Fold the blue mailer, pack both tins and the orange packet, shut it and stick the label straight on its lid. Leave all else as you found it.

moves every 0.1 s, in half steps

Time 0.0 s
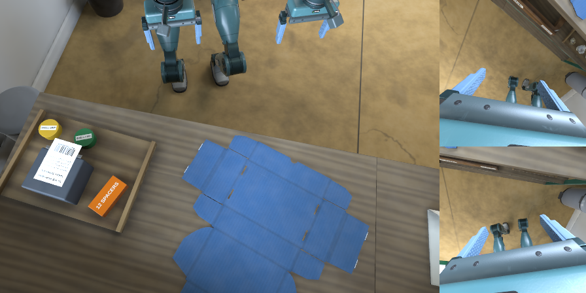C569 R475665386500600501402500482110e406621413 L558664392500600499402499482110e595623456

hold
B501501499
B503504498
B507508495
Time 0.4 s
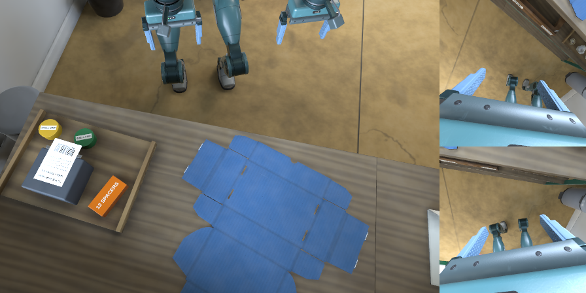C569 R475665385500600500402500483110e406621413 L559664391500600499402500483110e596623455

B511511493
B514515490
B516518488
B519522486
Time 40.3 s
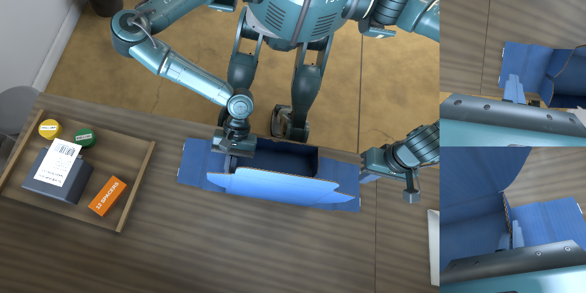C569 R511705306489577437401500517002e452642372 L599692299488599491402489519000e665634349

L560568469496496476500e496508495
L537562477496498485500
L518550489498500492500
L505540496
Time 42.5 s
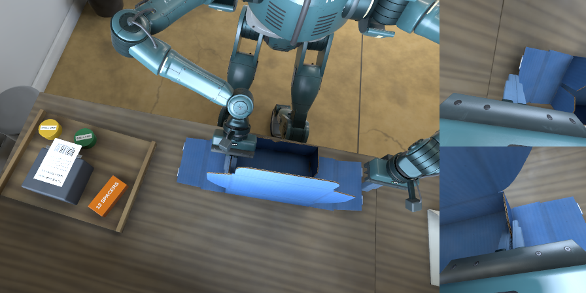C569 R511705306489577437401500517002e452642372 L604701297484598492402486517000e668638350

L478488504506504538500
L474494505506506538500
L472498505506506536500
L476502504504504524500
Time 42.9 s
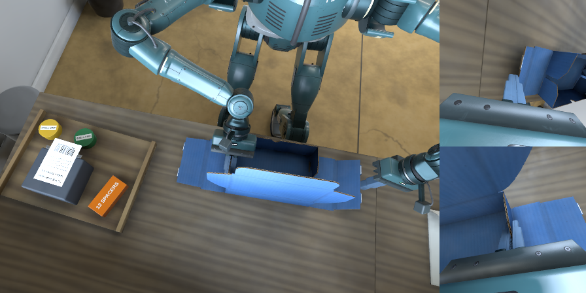C569 R511705306489577437401500517002e452642372 L600699297457590496411459519000e673642355

hold
hold
hold
L466492505504502514500
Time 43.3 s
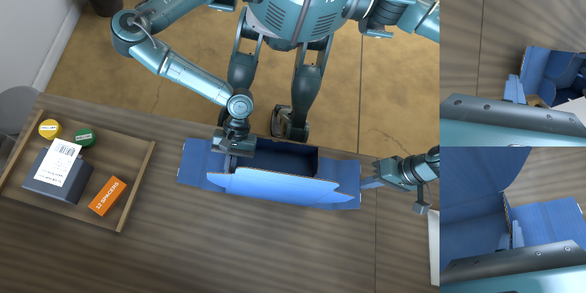C569 R511705306489577437401500517002e452642372 L599699298455589497412456519000e673643355

L440480508505504526510
L442474507504504524500
L458470505502502516523
L464476506503502512500
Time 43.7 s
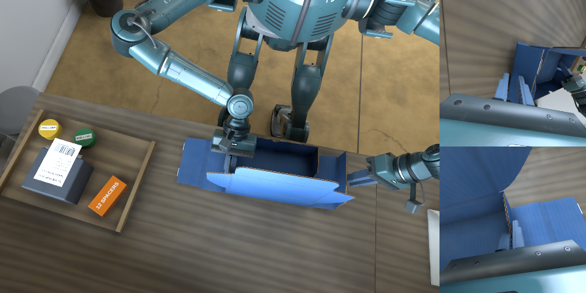C569 R511705306489577437401500517002e452642372 L588693299442581500420443519023e672644354

L474482503503502510521
L478492504503502510500
L478500504503500512520e500502500
L478504504503502512500e497504497
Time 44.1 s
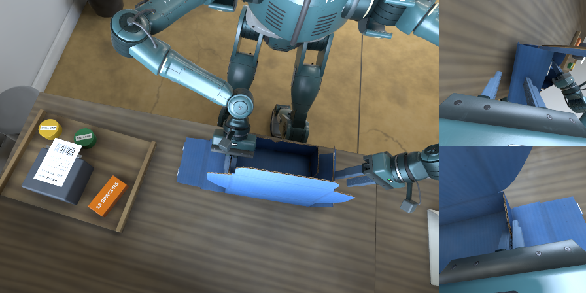C569 R511705306489577437401500517002e452642372 L584691300435576502425436518052e671644353

L476506504501502512511e497508497
L456512508502502516500e491516490
L437516511505504517496e480518481
L431510513502502499500e470496473
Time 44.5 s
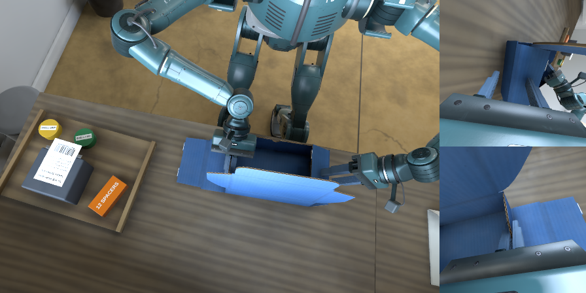C569 R511705306489577437401500517002e452642372 L574692301428569504433428518055e669647351

L439504510496498478500e460470467
L456502508490498470500e456458468
L473506501485496469500e460454476
L483510498481496470500
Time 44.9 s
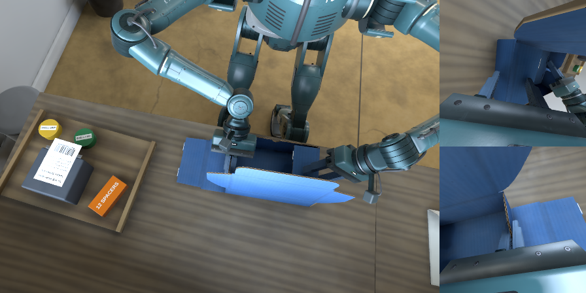C569 R511705306489577437401500517002e452642372 L565692303444583495419446522055e660639344

L487512497480494470497
L494518493476494473500
L499522490473494478494
L503522489473492478500
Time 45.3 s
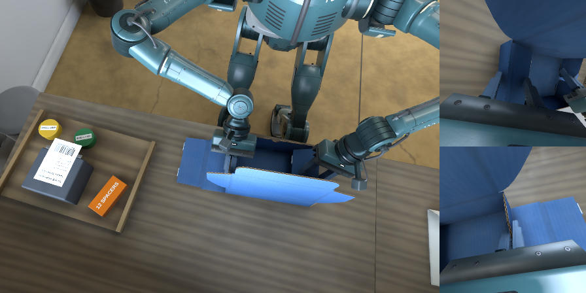C569 R511705306489577437401500517002e452642372 L564696302461589476409467525046e654632342

L503520489471492479491
L505518488472490481492e473476493
L505518488472490483490e466480490
L507518486472490483492
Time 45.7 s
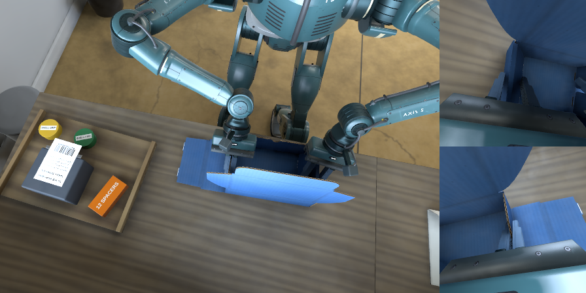C569 R511705306489577437401500517002e452642372 L565699300477586455404486523030e648627340

L508514485471488483484
L510510485469488486500
L513506486472488489500
L513504486483492492485
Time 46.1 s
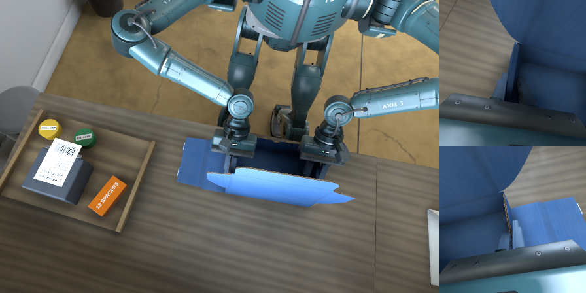C569 R511705306489577437402500517002e452642372 L566700298487577437402497518024e641626337

hold
L509506489499498496490
L506508492499498496491
L506510492498498494492
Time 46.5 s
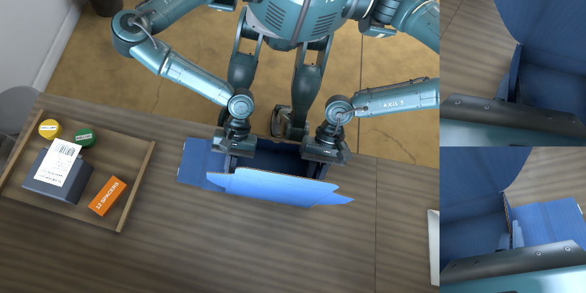C569 R511705306488577437402500518002e452642372 L567699298487575435401498517015e642627337

L506510492500498494492
L504510493501498496493
L502510493501498496494
L500510494501498498495
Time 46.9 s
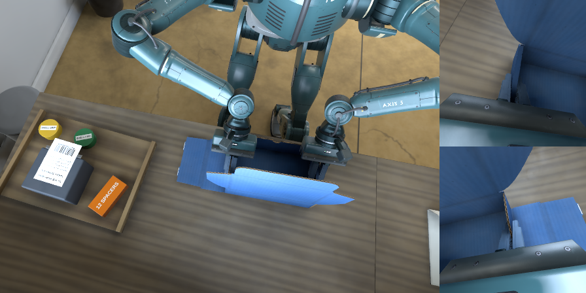C569 R511705306488577437402500518002e452642372 L567699298489575435401500517009e641626337

L500510494501498498495
hold
L500510494502498499510
L500512494
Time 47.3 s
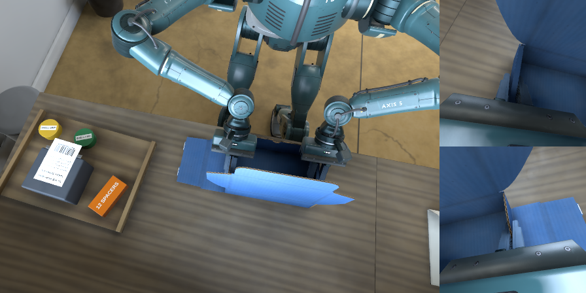C569 R511705306488577437402500518002e452642372 L568700297489575435401500516019e641627337

L499510496
L498512499e493500498
R499522502498498501510 L498518499e493502496
R499516502498498501505 L499520498500500500491
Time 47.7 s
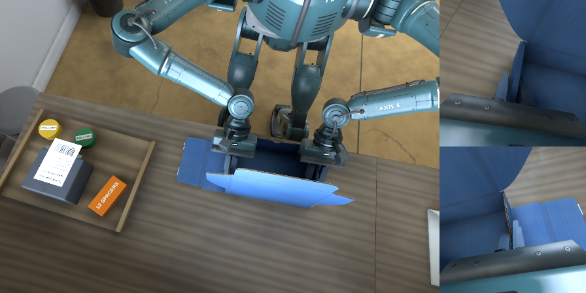C569 R511706306489577437402500518008e452642372 L567702297489575435401500516019e640627337

R498508507498498501507 L499524498
R499494504 L502530499
R501488504496500501505 L504536499
R501482502
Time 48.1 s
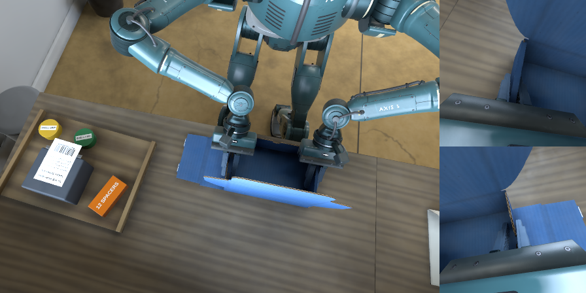C569 R511703307488576436402500518016e452641373 L567702297488576436401499517012e640628337

R501478504500500500500
R505458517514498498500
R505434532528498497500
R497432536533498493500 L505532496
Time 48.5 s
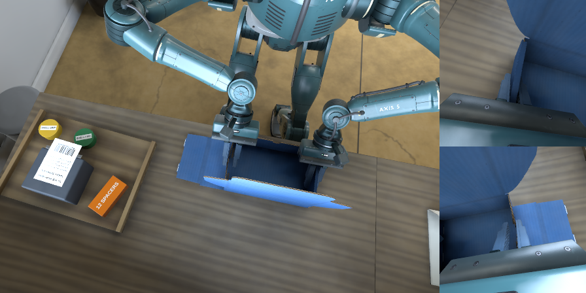C569 R511692313491584446401500516016e451635375 L567703297488576436401499517011e640628337

R484446533535498491493
R456474529534496487500
R430498523531496485490
R418516518531496483500
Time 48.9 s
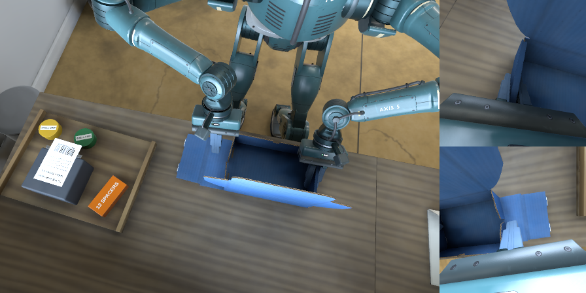C569 R500687319501595468401506514000e443632384 L567703297488576437401499517011e640628337

R419522514529496486500
R419534507524500496500
R419546501519502507500
R420554497518502512500
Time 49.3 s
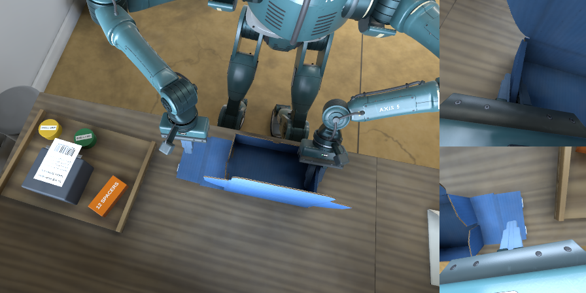C569 R482695321502599484401505515000e438637390 L567703297488576437401499517011e640628337

R426556495515502510500e497512503
R451550495508502508500e498510501
R478542496e499512498
R493538498e499512498
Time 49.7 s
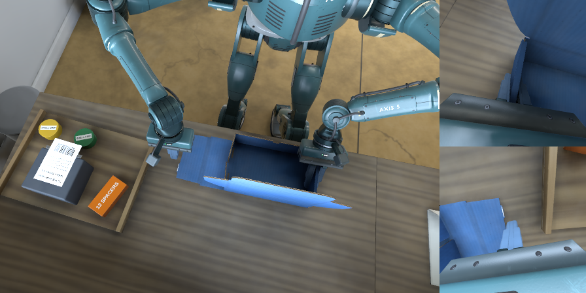C569 R473705321498599490401499516000e437640390 L567703297488577437401499517011e640628336

R499532498e501508498
R501520498e501506498
hold
R501508498502500499500
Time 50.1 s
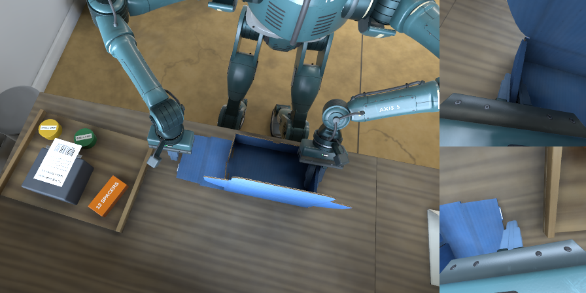C569 R473708321498599490401499516000e437642390 L567703297488577437401499517011e640628337

hold
L503530497495498497503
L505522496
L503512497
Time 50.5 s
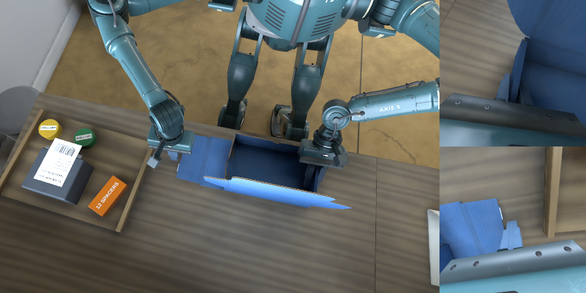C569 R473708321498599490401499516000e437642390 L567703297489577437401499516014e640628337

L503500495
L503492495494500500494
L503492495
L501496498e498494501
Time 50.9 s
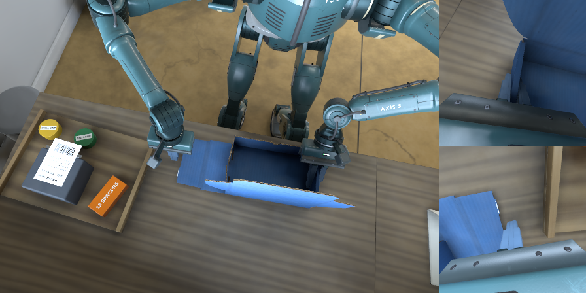C569 R473708321498600491401499516000e437642390 L568701297489576436401500516009e641627337

hold
hold
hold
hold
L499500498500500500495
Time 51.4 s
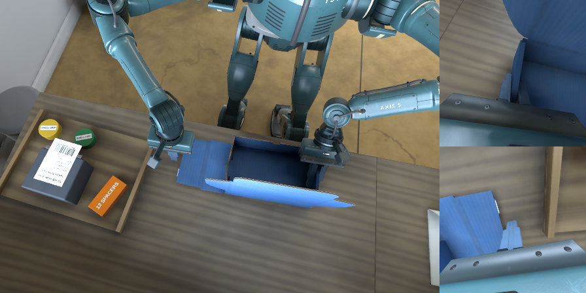C569 R473708321498600491401499516000e437641390 L567701297489575435401500516009e640627337

L499502498500500500495
L499502498500498500495
hold
hold
hold
